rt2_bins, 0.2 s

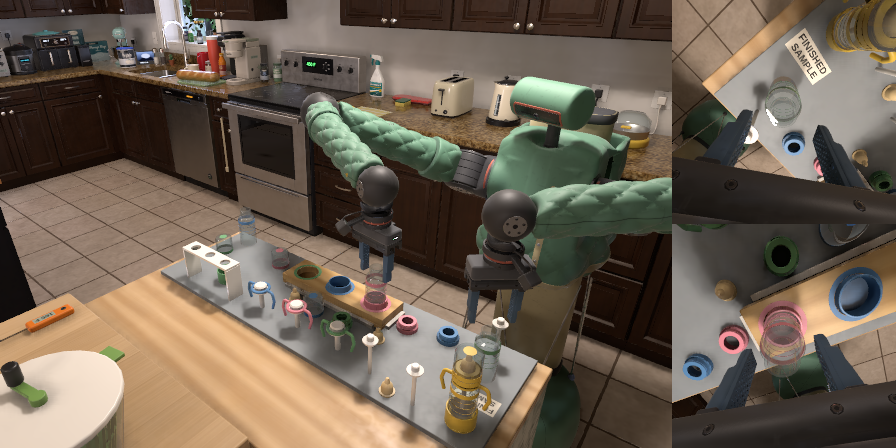R 745 -150 131, 0 0 -100, -18 -98 0, 62. L 779 139 161, 0 -1 -100, 63 -77 0, 65. Base. Camera 1521 376 721, -69 -57 -45, -63 78 -1

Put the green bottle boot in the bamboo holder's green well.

0 130 117 152 128 126 128 111 128 128 128 128 128 128 104 128 128 128
